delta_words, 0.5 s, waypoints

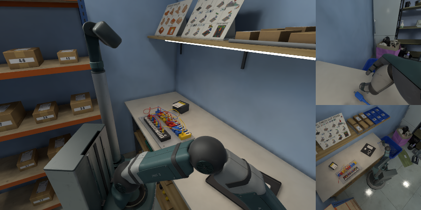R 556 688 179, 63 71 31, 41 3 -91, 16, tips 15 25 124, 15 69 126, 6 44 75. Base. Camera 742, -1 45 89, 100 3 0

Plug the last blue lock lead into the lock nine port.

R left 5 down 20 away 27 ccw 2 open 1t500499501i500500500m500500500 B500500500
